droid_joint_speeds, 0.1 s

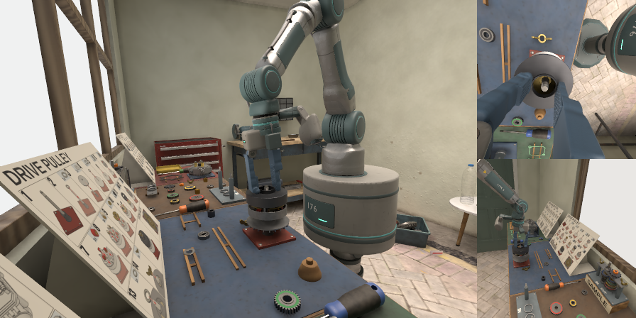R joints -16 21 115 4 50 -63, 457 139 135, -11 2 -99, -97 22 12, 43. Torso joints 181. Base. Camera 789 606 300, -44 -88 -16, -89 46 -5

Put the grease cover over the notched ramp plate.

[0.01, 0.09, 0.05, 0.01, -0.14, -0.02, 0.63, 0.000, 0.000, 0.000, 0.00]
